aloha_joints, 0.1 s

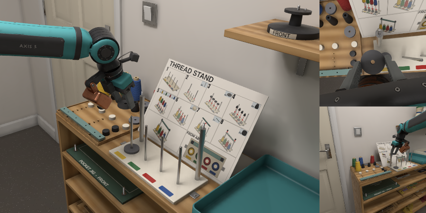R joints 34 -12 112 11 61 152, 532 -273 181, 38 -6 -92, -16 -99 0, 52. Camera -222 -841 648, 77 44 -46, 52 -86 4
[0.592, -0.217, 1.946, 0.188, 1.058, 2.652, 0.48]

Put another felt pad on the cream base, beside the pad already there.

[0.711, -0.195, 1.915, 0.179, 1.073, 2.641, 0.43]
